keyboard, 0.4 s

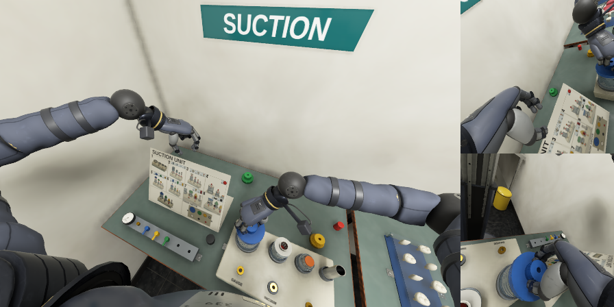R 72 558 180, 0 100 0, -96 0 -28, 34, tips 15 22 124, 24 70 125, 6 71 125, -10 43 56, -22 42 51. L -155 390 388, 0 100 0, -88 0 -48, 34, tips 15 -22 125, 24 -71 125, 7 -71 126, -10 -41 65, -21 -39 60. Base. Camera 1542, 0 73 69, 100 0 0

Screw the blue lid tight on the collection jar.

R> s1 e40 x15 L> x1
